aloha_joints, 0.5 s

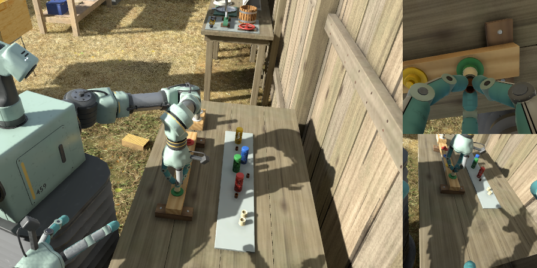R joints 39 53 0 131 -89 90 -125, 362 -163 280, 15 92 -35, 97 -20 -12, 142, tips 0 -82 147, 71 41 147, -71 41 147. L joints 76 53 -63 133 -137 136 -27, 365 238 100, 0 0 -100, 59 -81 0, 7, tips 0 12 146, 10 -5 146, -10 -5 146. Torso joints 354. Base. Camera 711 -477 877, -29 75 -59, 92 38 4
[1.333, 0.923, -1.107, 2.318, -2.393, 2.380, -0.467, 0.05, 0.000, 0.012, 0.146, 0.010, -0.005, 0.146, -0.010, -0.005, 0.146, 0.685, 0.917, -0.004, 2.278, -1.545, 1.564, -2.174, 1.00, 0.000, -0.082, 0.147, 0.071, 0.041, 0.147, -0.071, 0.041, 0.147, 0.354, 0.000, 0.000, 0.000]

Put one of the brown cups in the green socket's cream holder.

[1.314, 0.925, -1.112, 2.323, -2.404, 2.363, -0.460, 0.00, 0.000, 0.004, 0.142, -0.001, 0.001, 0.140, 0.001, 0.001, 0.140, 0.685, 0.917, -0.004, 2.278, -1.545, 1.564, -2.174, 1.00, 0.000, -0.082, 0.147, 0.071, 0.041, 0.147, -0.071, 0.041, 0.147, 0.354, 0.000, 0.000, 0.000]
